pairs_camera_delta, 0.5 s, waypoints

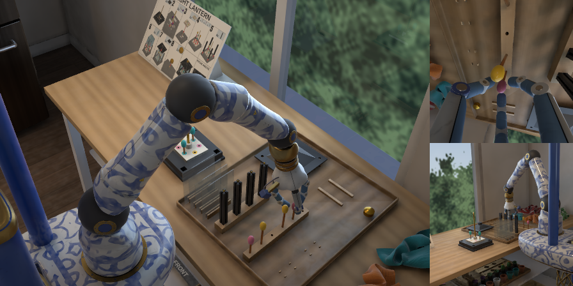R 217 166 1350, 23 76 61, -19 -58 79, 28, tips 0 -22 147, 19 11 147, -19 11 147. Base. Camera 1135, 0 -73 -68

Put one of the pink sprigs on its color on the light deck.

position x=+0 y=+0 z=+0 rotation rx=+0.0 ry=+0.0 rz=-0.1 grip=-14 thumb thumb_x=+0 thumb_y=+7 thumb_z=+0 index index_x=-7 index_y=-4 index_z=+0 middle middle_x=+7 middle_y=-4 middle_z=+0 | base forward=+0 left=+0 turn_left=+0.0
